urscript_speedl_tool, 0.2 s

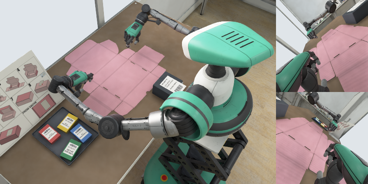R -6 1120 1159, -17 96 -23, -57 -28 -77, 30, tips 16 16 107, 16 78 107, 6 44 74, -10 40 66, -21 39 59. L -236 1119 858, 16 96 22, -58 28 -76, 30, tips 16 -16 107, 16 -78 108, 6 -44 75, -10 -40 66, -21 -39 60. Base. Camera 1164, 2 80 59, 100 -3 0

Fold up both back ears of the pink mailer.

speedl(in_tool([0.001, 0.004, 0.107, 0.00, 0.00, 0.00]), a=5) # right
rq_move(176) # right
set_thumb([0.000, 0.000, 0.000]) # right
set_index([0.000, 0.000, 0.000]) # right
set_middle([0.000, 0.000, 0.000]) # right
set_ring([0.000, 0.000, 0.000]) # right
set_little([0.000, 0.000, 0.000]) # right
speedl(in_tool([0.006, 0.003, 0.110, 0.00, 0.00, 0.00]), a=5) # left
rq_move(176) # left
set_thumb([0.000, 0.000, 0.000]) # left
set_index([0.000, 0.000, 0.000]) # left
set_middle([0.000, 0.000, 0.000]) # left
set_ring([0.000, 0.000, 0.000]) # left
set_little([0.000, 0.000, 0.000]) # left
set_base([0.000, 0.000, 0.00])
